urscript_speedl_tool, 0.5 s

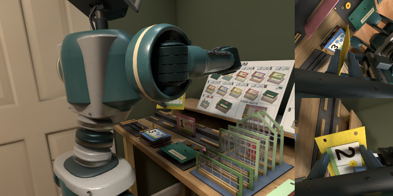R 78 204 953, 35 50 79, 22 -87 45, 71. L 131 188 953, -37 85 -38, -36 -50 -79, 19. Base. Camera 409, -2 20 98, 100 7 0

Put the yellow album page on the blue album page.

speedl(in_tool([0.000, 0.000, 0.000, 0.00, 0.00, 0.00]), a=5) # right
rq_move(113) # right
speedl(in_tool([-0.006, -0.001, -0.072, 0.02, 0.00, 0.02]), a=5) # left
rq_move(195) # left
set_base([0.000, 0.000, 0.000])
